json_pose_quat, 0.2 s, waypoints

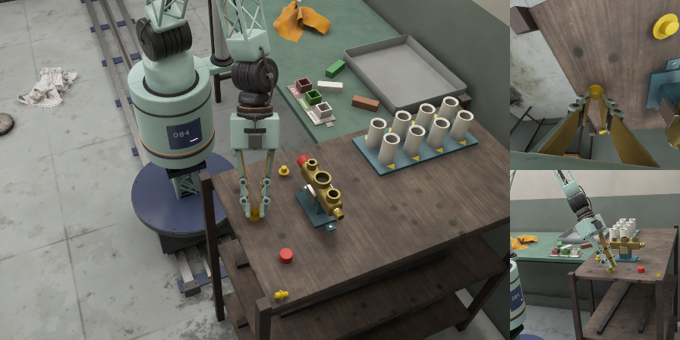R 698 36 46, 48 -20 -86, 38 92 0, 22. Base. Camera 1404 -266 1035, -62 26 -74, 39 92 0
{"arm": {"position": [0.698, 0.036, 0.046], "rotation": [0.263, 0.187, 0.945, -0.053], "gripper": 0.022}, "base": [0.000, 0.000, 0.000]}

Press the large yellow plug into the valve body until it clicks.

{"arm": {"position": [0.697, 0.037, 0.049], "rotation": [0.263, 0.185, 0.945, -0.052], "gripper": 0.000}}
